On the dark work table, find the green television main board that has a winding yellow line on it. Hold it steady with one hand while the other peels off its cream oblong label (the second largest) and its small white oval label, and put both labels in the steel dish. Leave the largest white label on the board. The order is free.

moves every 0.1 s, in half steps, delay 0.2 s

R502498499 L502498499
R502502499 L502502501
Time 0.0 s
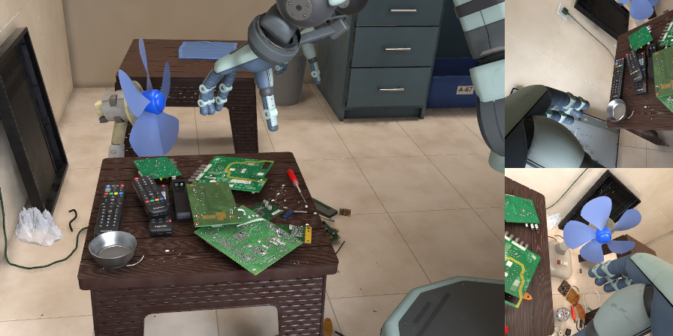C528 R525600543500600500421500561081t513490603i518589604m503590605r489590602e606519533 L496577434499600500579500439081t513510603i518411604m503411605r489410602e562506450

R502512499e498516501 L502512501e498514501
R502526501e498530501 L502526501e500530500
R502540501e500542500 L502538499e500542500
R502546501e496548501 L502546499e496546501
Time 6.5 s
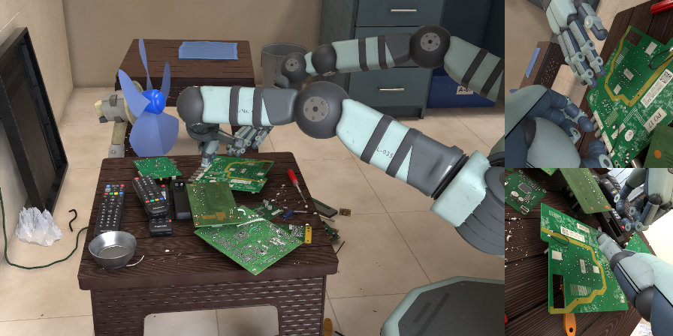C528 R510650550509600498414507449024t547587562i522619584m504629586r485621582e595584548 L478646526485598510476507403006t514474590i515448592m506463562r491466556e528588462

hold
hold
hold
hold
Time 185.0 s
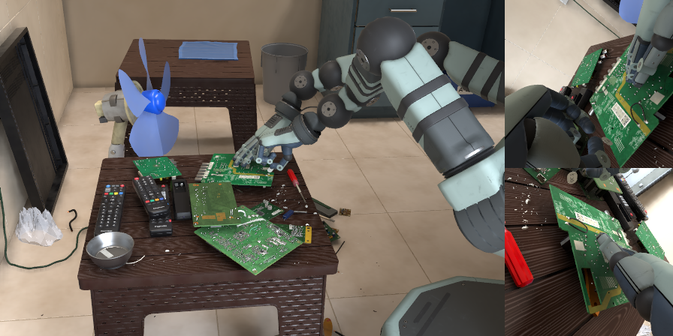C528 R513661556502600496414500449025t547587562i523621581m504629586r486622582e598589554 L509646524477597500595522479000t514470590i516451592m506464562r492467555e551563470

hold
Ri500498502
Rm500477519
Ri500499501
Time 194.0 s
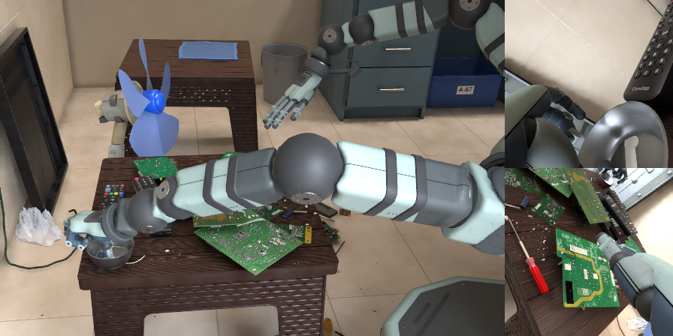C528 R531634556510600498414507449025t547587562i523620581m504629586r486622582e614564553 L426657461469594513587534464033t512492592i513429593m506463562r492467555e518587415

L502470499
L502452501
L504438501
L512422499e516466481
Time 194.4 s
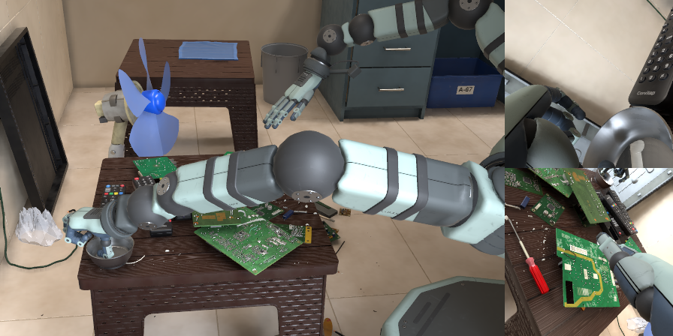C528 R531634555510600498414507449025t547587562i523620581m504629586r486622582e614564553 L426653461469594513587534464033t512492592i513429593m506463562r492467555e519585415

L522412496e522458475
L538410494
L554416492
L566428490
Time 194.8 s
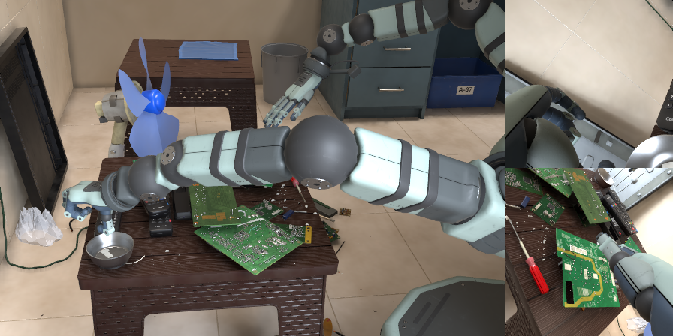C528 R531634555510600498414507449025t547587562i523620581m504629586r486622582e614564553 L429637461468594513587534464033t512492592i513429593m506463562r492467555e524575409

L568444490
L558462492
L544476494
L524488498
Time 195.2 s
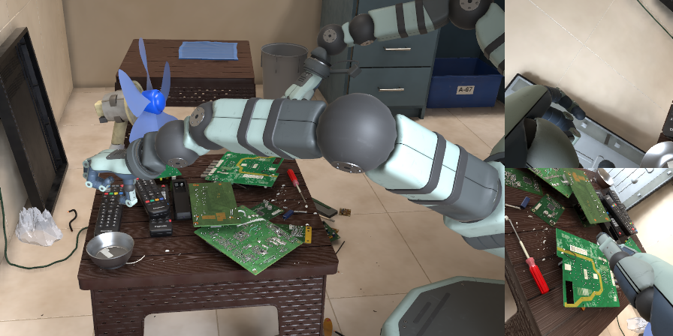C528 R531634555510600498414507449025t547587562i523620581m504629586r486622582e614564553 L442624459468594513587534464033t512492592i513429593m506463562r492467555e532567400

L510494499
hold
hold
hold
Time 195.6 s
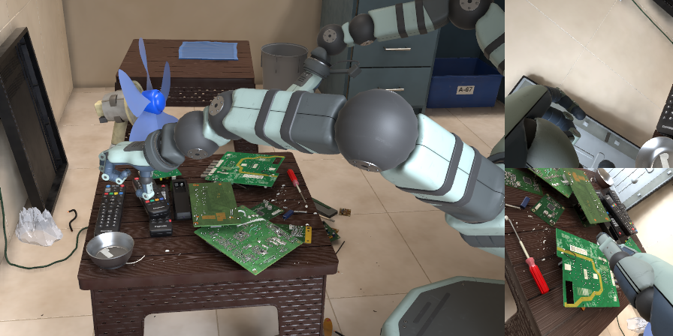C528 R531634556510600498414507449025t547587562i523620581m504629586r486622582e614564553 L446622458469594513587534464033t512492592i513429593m506463562r492467555e534566398

hold
hold
hold
hold
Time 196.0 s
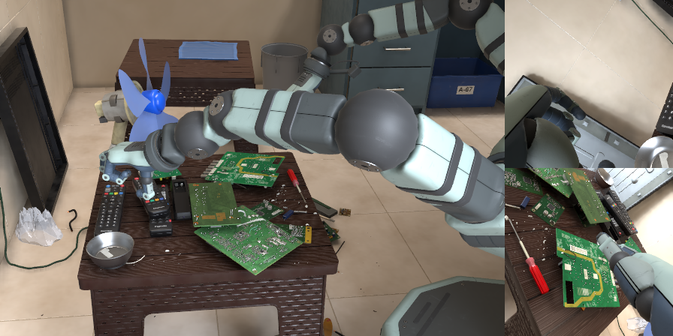C528 R531634555510600498414507449025t547587562i523620581m504629586r486622582e614564553 L446622458469594513587534464033t512492592i513429593m506463562r492467555e534566398

hold
hold
hold
hold
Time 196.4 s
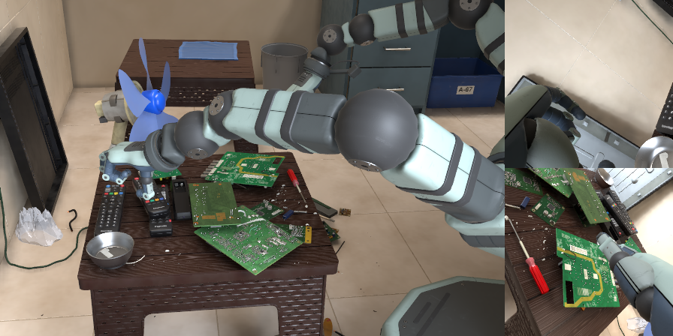C528 R531634555510600498414507449025t547587562i523620581m504629586r486622582e614564553 L446622458469594513587534464033t512492592i513429593m506463562r492467555e534566398

done
